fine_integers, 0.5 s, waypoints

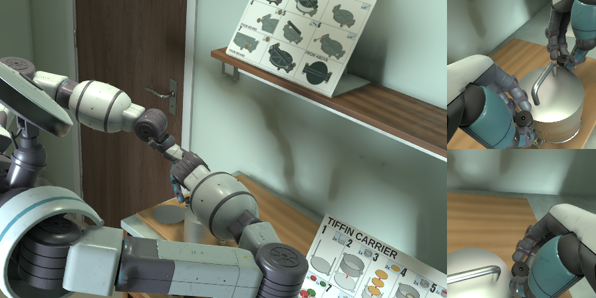R 698 -16 993, 13 21 -97, 86 -51 0, 21, tips 22 38 152, 33 80 155, 9 79 154. L 683 141 990, -15 -22 -96, -85 52 1, 20, tips 22 -38 153, 35 -81 154, 8 -76 154. Base. Camera -379 -1217 2075, 58 66 -47, 77 -63 7
69770,-1640,99251,-26069,-14903,-3302,2105,2166,3778,15238,3330,7972,15468,917,7874,15384,68334,14089,99028,14207,-25256,1797,1999,2244,-3784,15294,3541,-8062,15429,848,-7584,15361,0,0,0

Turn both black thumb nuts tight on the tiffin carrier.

69637,-1786,99257,-17316,-23570,-2081,2975,2106,3387,15249,3359,8550,15398,917,8274,15384,68259,13935,99066,21023,-20546,2617,3299,2134,-3144,15301,3356,-8435,15445,836,-8587,15374,69,48,9
